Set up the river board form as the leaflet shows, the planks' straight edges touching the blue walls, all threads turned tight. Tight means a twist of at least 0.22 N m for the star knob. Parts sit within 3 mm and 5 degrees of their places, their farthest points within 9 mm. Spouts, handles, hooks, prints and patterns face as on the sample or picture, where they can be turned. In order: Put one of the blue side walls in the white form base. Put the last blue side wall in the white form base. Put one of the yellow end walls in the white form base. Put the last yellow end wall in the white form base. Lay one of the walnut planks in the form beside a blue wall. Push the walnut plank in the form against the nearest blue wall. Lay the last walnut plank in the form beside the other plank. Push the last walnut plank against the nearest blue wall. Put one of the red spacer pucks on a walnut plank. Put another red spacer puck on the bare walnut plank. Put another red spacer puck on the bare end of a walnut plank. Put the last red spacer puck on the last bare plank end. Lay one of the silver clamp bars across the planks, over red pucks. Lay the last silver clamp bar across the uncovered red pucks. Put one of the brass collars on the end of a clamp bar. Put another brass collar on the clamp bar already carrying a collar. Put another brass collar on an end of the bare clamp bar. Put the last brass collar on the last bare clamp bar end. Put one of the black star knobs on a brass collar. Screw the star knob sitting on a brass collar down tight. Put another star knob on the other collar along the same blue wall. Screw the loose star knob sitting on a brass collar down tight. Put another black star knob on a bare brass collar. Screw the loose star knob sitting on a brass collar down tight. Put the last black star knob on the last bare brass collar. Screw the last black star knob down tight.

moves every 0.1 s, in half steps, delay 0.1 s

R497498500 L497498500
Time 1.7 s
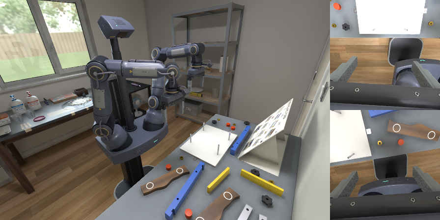C526 R504591416500600500428500431110e426524414 L543575474500600500428500431110e487526528

R497494500 L497492500
R497480500e500482500 L496478501e500482500
R496462501e500464500 L496464501e498464501
R497450503e498456501 L497452500e500456500
R497450500e500458500 L497450500e502458499
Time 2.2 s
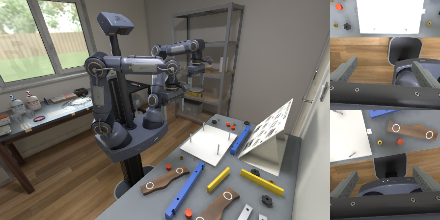C526 R504584416500600500428500431110e426518414 L543568474500600500428500431110e487520528

R497454500e500458500 L497454500e500458500
R497466500e500458500 L497466500e498460501
R496484501e500470500 L497482503e498470501
hold
R497498500
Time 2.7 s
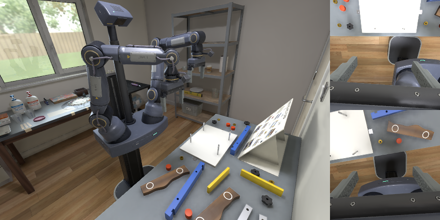C526 R504577416500600500428500431110e426510414 L543561474500600500428500431110e487511528

hold
hold
hold
B500501504
B500503511
B500505521
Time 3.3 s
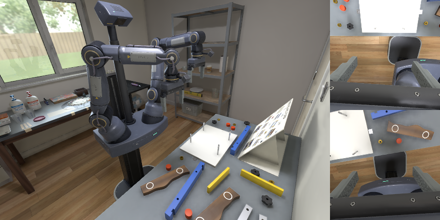C526 R505576417500600500429500430110e428510414 L543561476500600500429500430110e486511530

B499507530
B499509539
B499510547
L497498500 B498512556
B498514561
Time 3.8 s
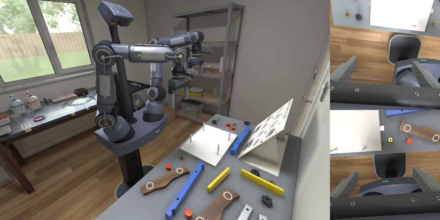C526 R516576431500600500439500421110e441510418 L545561495500600500439500421110e480511542

B498515566
B498516571
R497500500 B498517576
B498518578
B497519581
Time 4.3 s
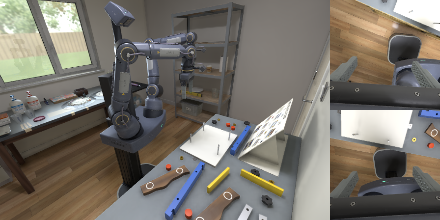C526 R529576462500600500462500407110e461510431 L540561532500600500462500407110e465511560

B497519581
B497518580
B498517576
B498517575
B498516570
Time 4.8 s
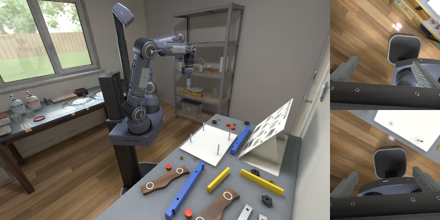C526 R534576501500600500492500400110e478510450 L524561570500600500492500400110e444511574

B498515566
B498513559
B499511551
B499510544
B499508535
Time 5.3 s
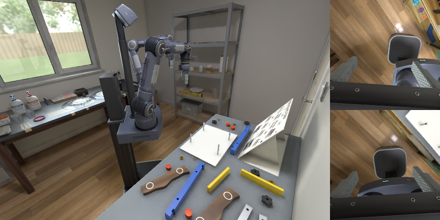C526 R530576529500600500515500401110e487510466 L504561595500600500514500401110e427511581

B499506526
B500504517
B500502508
hold
hold
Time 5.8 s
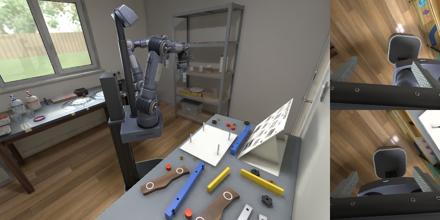C526 R527576538500600500522500402110e488510470 L497561601500600500521500402110e422511582

hold
hold
R507498486500498500460
R519498473500496500460
R538506452500492500460
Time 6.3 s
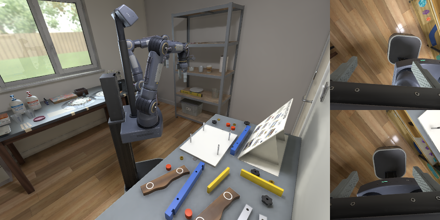C526 R529576536500600500523500403110e489510469 L497561601500600500521500402110e422511582

R554516434500488500500
R565528422500486500460
R570536415502484499460
R571536414502484499460
R571532414500484500470
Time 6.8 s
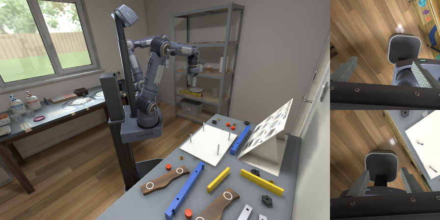C526 R549585513500600500537501407041e493511460 L497561601500600500521500402110e422511582

R574530411499484498500
R574530411499484498500
R574530411500484500500
R574528411500482500500
R576528413499482498500
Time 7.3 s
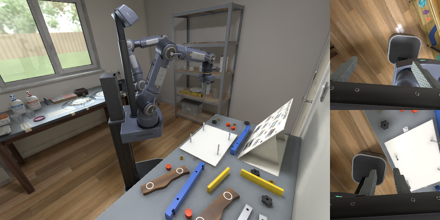C526 R568593491499600500550501413033e502515455 L497561601500600500521500402110e422511582

R574530414500484497500
R573530413502484499500
R571530414500484500500
R571536417499484498500
R571542417499484498500
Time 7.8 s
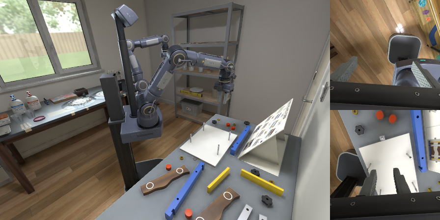C526 R589602468499600500563501422033e515524451 L497561601500600500521500402110e422511582

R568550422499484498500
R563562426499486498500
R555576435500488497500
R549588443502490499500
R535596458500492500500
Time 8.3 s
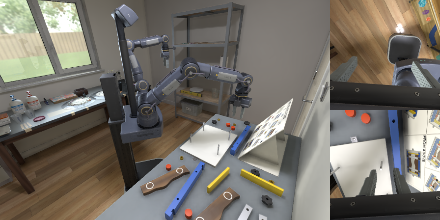C526 R606621448499600501572501431033e531541446 L497561601500600500521500402110e422511582

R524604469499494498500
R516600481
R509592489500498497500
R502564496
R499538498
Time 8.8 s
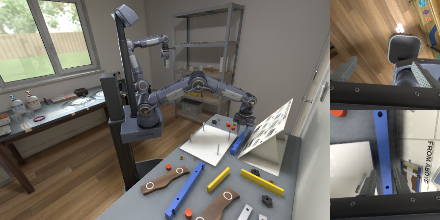C526 R611646443500600500575500433033e539555444 L497561601500600500521500402110e422511582

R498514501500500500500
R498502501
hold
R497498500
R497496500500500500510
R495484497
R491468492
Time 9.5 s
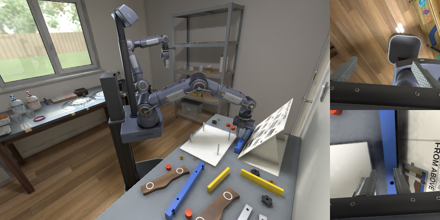C526 R610648443500600500575501433033e539555444 L497561601500600500521500402110e422511582

R479450484
R463442471
R442448452500498500500
R422464435
R411480426500498500500
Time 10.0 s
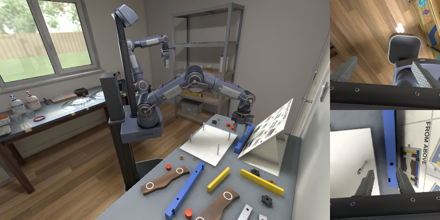C526 R601636435500600500575500434043e528541437 L497561601500600500521500402110e422511582

R406488422500498500500
R405494421500498500500
R406496422500498500500
R406496422498498501500
R403498422498498501500
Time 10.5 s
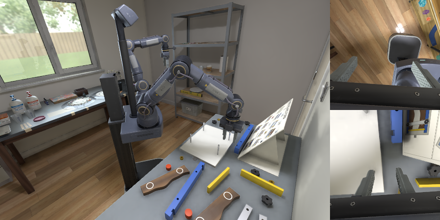C526 R575634413501600500576500436043e511529427 L497561601500600500521500402110e422511582

R403500422501498502500
R406498422501498502500
R405498421500498500500
R406500422500498500500
R402500421498498501500
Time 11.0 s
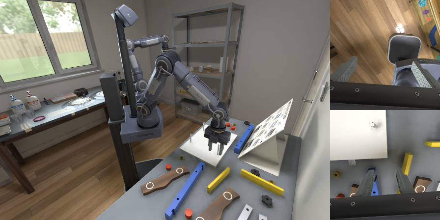C526 R549634391500600501578500437043e496523420 L497561601500600500521500402110e422511582

R404500424
R403500422500498500500
R405502421
R410510424500498500500
R416522432
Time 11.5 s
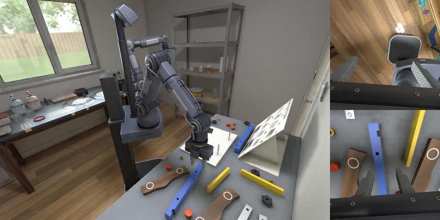C526 R524635370500600500579500438043e488523415 L497561601500600500521500402110e422511582

R439544452498498501500
R464560473
R485554489
R495536497
R498518501
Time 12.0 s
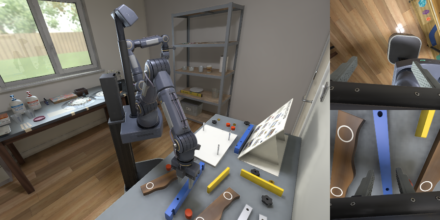C526 R512647360500600500580500439043e490530407 L497561601500600500521500402110e422511582

hold
hold
hold
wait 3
R497498503
hold
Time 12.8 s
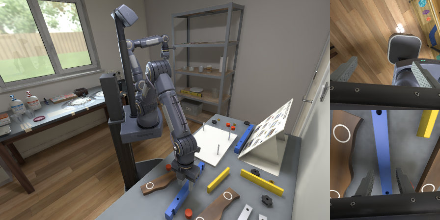C526 R512648361500600500579500439043e490530407 L497561601500600500521500402110e422511582

hold
hold
R498514501
R500532500
R501538502
R501534502499500498460
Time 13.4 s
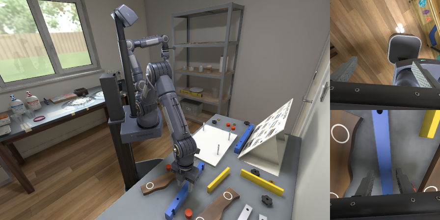C526 R512653361500600500579500439043e492534404 L497561601500600500521500402110e422511582

R498522501499500498460
R498510501500500500460
hold
hold
R498498501500498500468
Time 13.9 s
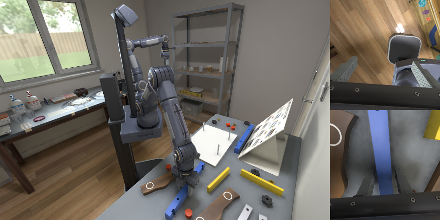C526 R512658361500600500579500439025e492536403 L497561601500600500521500402110e422511582

hold
hold
hold
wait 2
R500484503500502500500
R501466504500504500500
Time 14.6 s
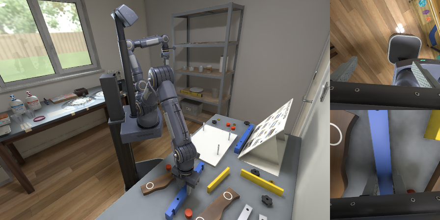C526 R512657361500600500580500439024e492535403 L497561601500600500521500402110e422511582

R505436506500508497500
R510412515502516499500
R522396526500530500500
R535400538500544500500
R545418551500560500500
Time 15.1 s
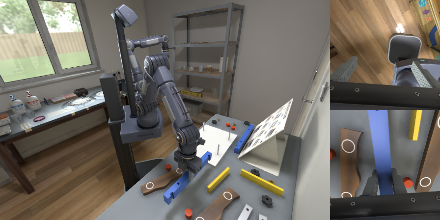C526 R518634366500600499563499423024e487522416 L497561601500600500521500402110e422511582

R554442561500572500500
R560462565502578499500
R560476565502578499500
R560486565502578499500
R558492563502578499500
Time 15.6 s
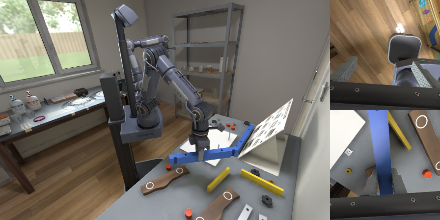C526 R534625383500600499496499400024e488518424 L497561601500600500521500402110e422511582

R558496563500578500500
R560496565500580500500
R560496565500578497500
R557496565500576497500
R557496565502578499500e539504530
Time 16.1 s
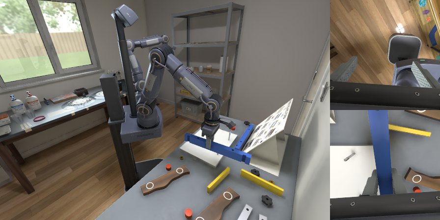C526 R550624401500600500430500429024e495518430 L497561601500600500521500402110e422511582

R558498563502578499500e542506535
R560498565499578498500e542508535
R557498565499578498500
R558496563500578500500
R558496563502578499500
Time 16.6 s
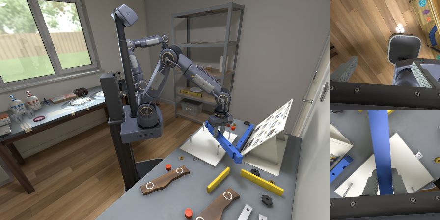C526 R567624418499600500400499496024e507520440 L497561601500600500521500402110e422511582

R558500563500576497500
R557504562499576498500
R550514557500568500500
R541526546500556500500
R526528528500536500500
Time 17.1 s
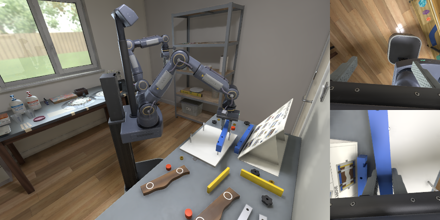C526 R582628434500600500419500558024e519527453 L497561601500600500521500402110e422511582

R513524515499520498500
R502516506499508498500
R498512501
R497506500
R499500498500500500500
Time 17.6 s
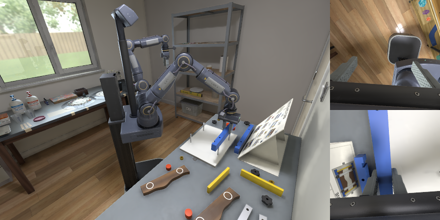C526 R584634436500600500425500566024e522529455 L497561601500600500521500402110e422511582

hold
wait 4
R496496498
hold
R497496500500502500500
hold
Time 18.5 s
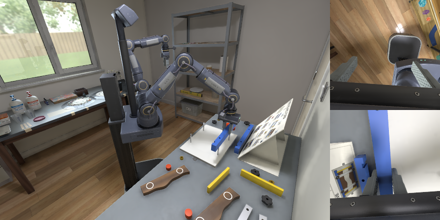C526 R584633436500600500425500566024e522529455 L497561601500600500521500402110e422511582

hold
R500500500
R500504500
R498506501
R498506501
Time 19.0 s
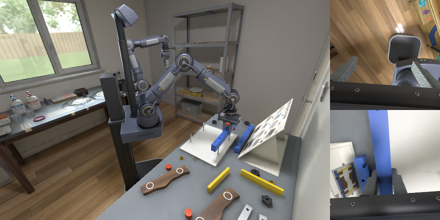C526 R584634436500600500425500566024e523530455 L497561601500600500521500402110e422511582

R497510500
R497510500
R497506500
hold
hold
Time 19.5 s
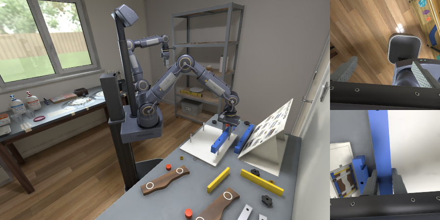C526 R584637436500600500425500566024e524531455 L497561601500600500521500402110e422511582

hold
R497516500
R497536500
R497546500
R500544500
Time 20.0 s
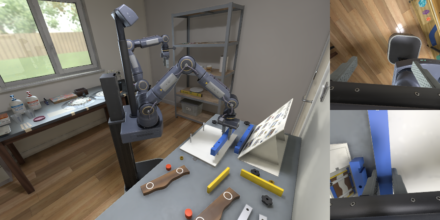C526 R584644436500600500425500566024e527534455 L497561601500600500521500402110e422511582

R498544501
R497540500
R497528500
R497514500500500500513
R497504500
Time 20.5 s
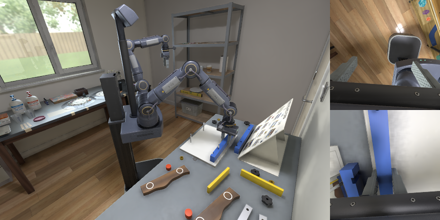C526 R584654436500600500425500566025e531540454 L497561601500600500521500402110e422511582

hold
hold
hold
R500498500
hold
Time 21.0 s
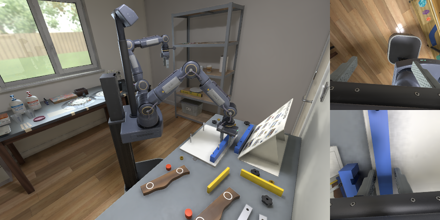C526 R584654436500600500425500566037e532540454 L497561601500600500521500402110e422511582

hold
hold
R497484500
R498466501500496500500
R504444502500482500500
R511432504500466500495
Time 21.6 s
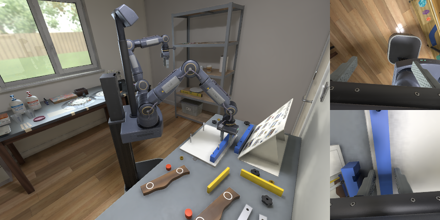C526 R584649436500600500423500564037e529536454 L497561601500600500521500402110e422511582

R521444506500444500500
R525466508500428500500
R528482508500422500500
R531488508500418500500
R528494508500420500500
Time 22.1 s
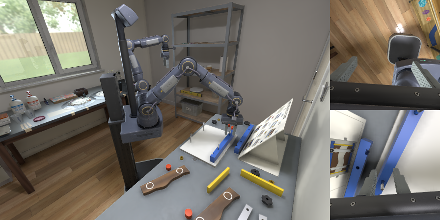C526 R591638438500600500400500509033e528536450 L497561601500600500521500402110e422511582

R528498508500418500500
R529500510500416500500
R529498510500418500500
R529498510500418500500
R529498510500420500500
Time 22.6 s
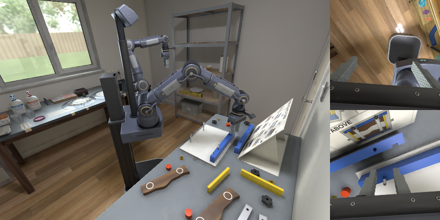C526 R600638441500600500423499436033e532542446 L497561601500600500521500402110e422511582

R528498508500418500500
R528498508502418499500
R529500510502420499500
R529500510499420498500
R527498511499418498500
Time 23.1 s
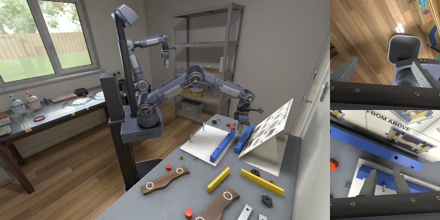C526 R608638443500600500490500400033e536549444 L497561601500600500521500402110e422511582

R529498510500418500500
R528502508500418500500
R528506508500422500500
R522514508500434500500
R515526506500448500500
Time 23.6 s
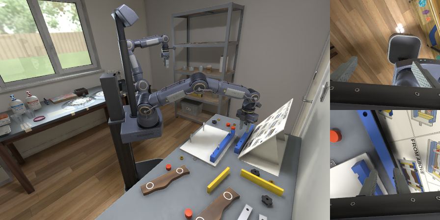C526 R616639446500600500561500421032e541560444 L497561601500600500521500402110e422511582

R508532504500470500500
R503530500500490497500
R500516500500498497500
hold
R498498501500500500500
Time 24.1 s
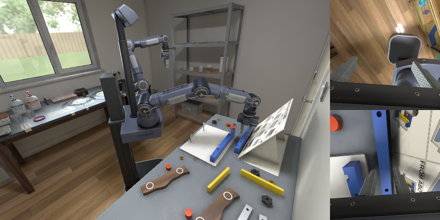C526 R618646446500600500575500434032e543564444 L497561601500600500521500402110e422511582

hold
R497502500
R497516500
R496532501
R497538500
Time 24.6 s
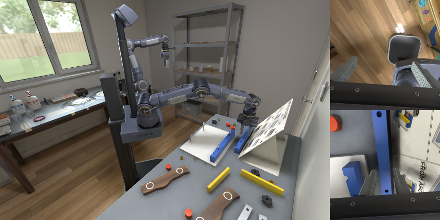C526 R618648447500600500575500434032e543566444 L497561601500600500521500402110e422511582

R496534498500500500467
R497522500
R497510500
hold
hold
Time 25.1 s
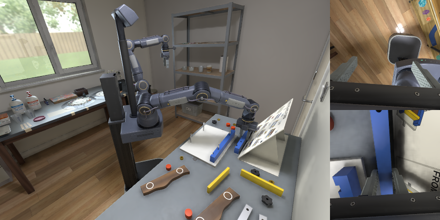C526 R618655447500600500575500434025e544569444 L497561601500600500521500402110e422511582

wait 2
R497484500500502500500
R494464500500504500500
R488430505500512500500
R480404507500520500500
R468392511499536498500
